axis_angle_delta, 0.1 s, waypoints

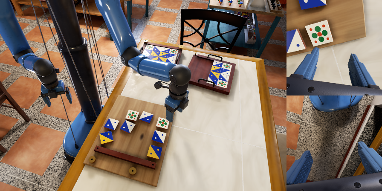R 312 -68 1022, 0 0 -100, 0 100 0, 94. L 555 449 1097, 2 3 -100, -57 82 1, 61. Base. Camera 1034 204 1793, -65 14 -74, 21 98 1

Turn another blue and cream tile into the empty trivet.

left position: 3.3 -4.3 -0.6; rotation: -0.10 0.02 0.99 9.6
base: 0.0 0.0 0.0
